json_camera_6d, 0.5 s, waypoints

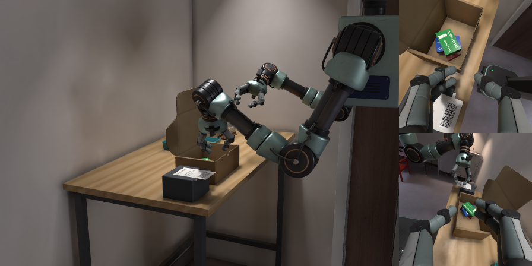R 173 -117 1713, -47 55 -69, -87 -41 27, 33, tips 0 -26 145, 12 24 147, -12 24 147. L 57 48 1481, 14 68 72, 99 -3 -16, 32, tips 0 24 145, 12 -25 146, -12 -25 146. Base. Camera 537, -1 -97 -24
{"right": {"position": [0.173, -0.117, 1.713], "rotation": [0.134, -0.732, -0.668, -0.874, -0.405, 0.268], "gripper": 0.033, "thumb": [0.000, -0.026, 0.145], "index": [0.012, 0.024, 0.147], "middle": [-0.012, 0.024, 0.147]}, "left": {"position": [0.057, 0.048, 1.481], "rotation": [0.085, -0.732, 0.676, 0.986, -0.035, -0.162], "gripper": 0.032, "thumb": [0.000, 0.024, 0.145], "index": [0.012, -0.025, 0.146], "middle": [-0.012, -0.025, 0.146]}, "base": [0.000, 0.000, 0.000]}

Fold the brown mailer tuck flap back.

{"right": {"position": [0.036, -0.169, 1.746], "rotation": [-0.093, -0.937, -0.336, -0.683, -0.185, 0.706], "gripper": 0.034, "thumb": [0.000, -0.026, 0.145], "index": [0.012, 0.025, 0.147], "middle": [-0.012, 0.025, 0.147]}, "left": {"position": [0.064, 0.067, 1.537], "rotation": [0.316, -0.781, 0.539, 0.908, 0.085, -0.410], "gripper": 0.032, "thumb": [0.000, 0.025, 0.146], "index": [0.012, -0.025, 0.147], "middle": [-0.012, -0.024, 0.147]}, "base": [0.000, 0.000, 0.000]}
